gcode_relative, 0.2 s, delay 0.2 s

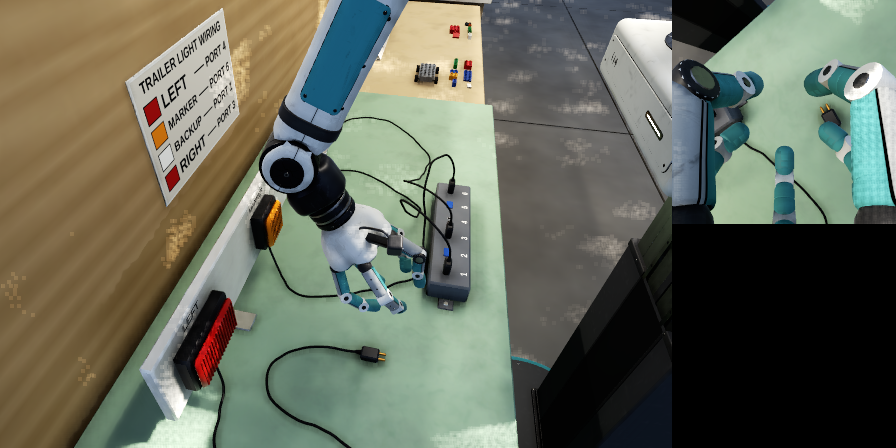R 421 193 189, -58 0 -82, 82 -1 -58, 62, tips 0 -39 147, 37 -13 147, 23 31 147, -23 32 147, -37 -12 146. Base. Camera 414 631 705, 16 -72 -67, -98 -22 0

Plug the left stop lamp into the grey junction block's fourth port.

G91 G1 X4.4 Y5.4 Z-39.6 A0.1 B2.5 C-0.3 S62.1
